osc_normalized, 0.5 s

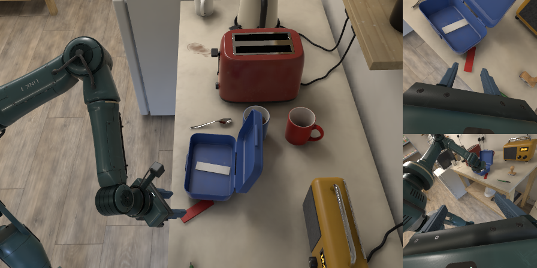R 447 -47 318, -28 89 -36, 96 24 -17, 110. L 403 494 101, 11 60 -79, 98 -18 0, 52. Camera 771 255 961, -44 41 -80, 71 70 -3

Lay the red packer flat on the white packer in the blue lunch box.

[0.000, 0.001, 0.000, 0.000, 0.000, 0.000, -1.00, 0.020, 0.064, -0.126, 0.000, 0.000, 0.000, 0.05]
